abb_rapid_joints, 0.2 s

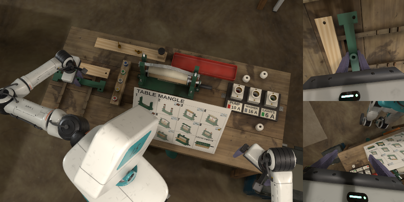R joints 128 60 -97 103 -65 110 -133, 393 -310 1150, 0 0 -100, 0 100 0, 128. L joints 104 116 -123 110 -103 73 -63, 218 560 801, 0 0 -100, -87 -50 0, 32. Torso joints 369. Base. Camera 94 -146 2214, 21 24 -95, 70 -71 -3
T_ROB_R: MoveAbsJ [127.6,59.8,-96.9,103.0,-65.1,110.3,-133.5], vmax, fine, tool0;
T_ROB_R: g_MoveTo 128.0;
T_ROB_L: MoveAbsJ [103.9,116.3,-123.2,109.6,-103.1,72.8,-63.0], vmax, fine, tool0;
T_ROB_L: g_MoveTo 31.9;
Set_torso [368.8];
Set_base [0.0,0.0,0.0];

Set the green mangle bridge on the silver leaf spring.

T_ROB_L: MoveAbsJ [103.8,116.4,-123.2,109.6,-103.1,72.8,-63.1], vmax, fine, tool0;
T_ROB_L: g_MoveTo 0.0;
Set_base [0.0,-0.1,0.0];
